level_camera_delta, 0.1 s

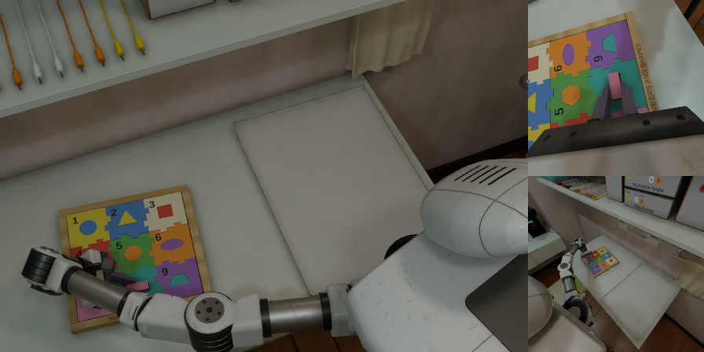R -280 1388 652, 62 76 17, 25 1 -97, 18. Base. Camera 1426, 0 83 56, 100 -1 0

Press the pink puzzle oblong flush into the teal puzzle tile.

R500501500500500500508
